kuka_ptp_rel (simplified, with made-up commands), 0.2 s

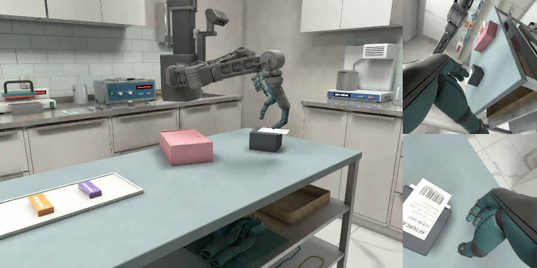R joints 92 56 -75 38 79 -94 -7, 563 -621 135, -48 10 -87, 85 -17 -49, 44, tips 15 17 125, 21 76 125, 4 76 125, -12 77 122. L joints 120 42 -118 114 -18 22 85, 475 -26 181, 38 -45 -81, 34 88 -33, 96, tips 15 12 123, 21 -106 124, 4 -106 125, -13 -107 121. Torso joints 265. Base. Camera 650 -1759 356, -29 93 -24, 96 30 -1

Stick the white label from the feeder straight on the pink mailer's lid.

R: PTP_REL {A1 -0.07, A2 0.12, A3 0.02, A4 0.25, A5 0.05, A6 -0.01, A7 0.13}
R: GRIP(43.6)
L: PTP_REL {A1 0.03, A2 0.05, A3 -0.04, A4 0.06, A5 -0.01, A6 0.00, A7 0.01}
SET_base({forward 22.7, left 34.8, turn_left 1.17})
